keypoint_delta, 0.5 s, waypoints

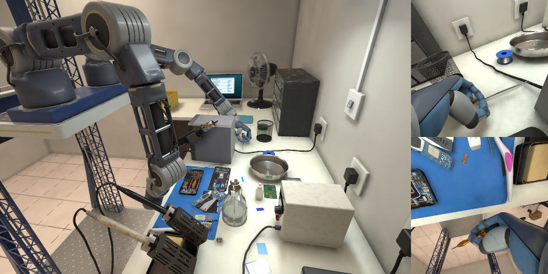R -208 456 510, -45 36 82, -21 85 -48, 0, tips 20 36 102, 20 49 106, 4 41 103, -9 32 50. L 173 505 909, -8 87 -49, -99 -4 9, 0, tips 15 -30 90, 17 -42 91, 5 -37 57, -9 -35 51. Camera 516, -3 45 89, 100 6 0

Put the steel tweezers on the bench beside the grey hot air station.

R500500500t496504498i498493497m500500500r500500500 L494510492502501499511500498t500497499i501503498m500500500r500500500
